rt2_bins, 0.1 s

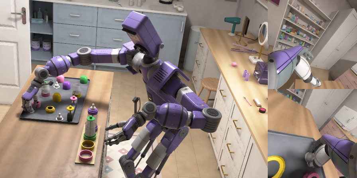R 662 -324 23, 0 0 -100, 90 45 0, 26, tips 15 25 125, 24 66 125, 6 66 126, -10 40 66. L 512 380 258, 82 -40 -42, -44 -90 0, 80, tips 15 1 124, 24 -95 126, 6 -94 126, -10 -40 66. Base. Camera 1128 1507 1155, -48 -75 -46, -86 49 10

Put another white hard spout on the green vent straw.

0 128 128 128 128 128 128 192 128 128 128 128 127 128 128 128 128 128 128 128 128 128 128 128 128 128 41 128 128 128 128 128 128 128 128 128 128 128 128 128 128 128
